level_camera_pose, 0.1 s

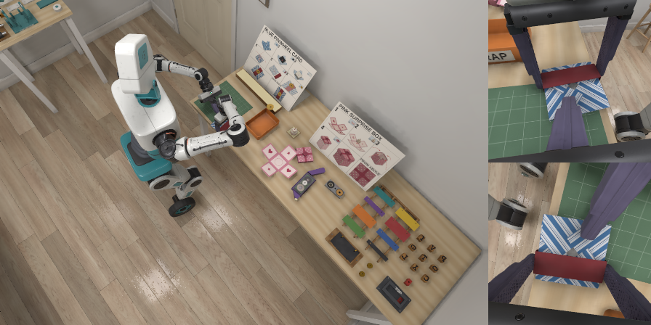R -34 1619 881, 0 100 -1, 68 0 74, 113. L -70 1611 941, 40 68 -62, -77 -12 -62, 0. Base. Camera 1634, 4 93 38, 100 -4 0
R492905470500600499568500574113 L482903485540568438423488438000 B500500500

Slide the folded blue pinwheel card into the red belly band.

R488905474500600500568500574108
